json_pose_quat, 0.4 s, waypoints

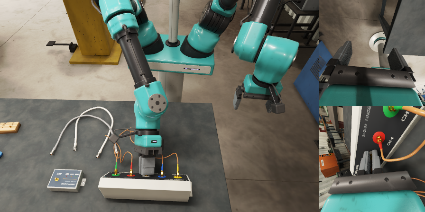R 797 1 65, 81 9 -58, -46 -52 -72, 7. L 566 315 149, 0 0 -100, 0 -100 0, 94. Camera 1048 82 633, -67 -10 -74, -14 99 -1
{"right": {"position": [0.797, 0.001, 0.065], "rotation": [0.259, -0.784, 0.418, -0.378], "gripper": 0.007}, "left": {"position": [0.566, 0.315, 0.149], "rotation": [0.000, 1.000, 0.000, 0.000], "gripper": 0.094}}

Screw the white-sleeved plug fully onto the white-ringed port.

{"right": {"rotation": [0.159, -0.860, 0.224, -0.429], "gripper": 0.022}, "left": {"position": [0.566, 0.314, 0.149]}}
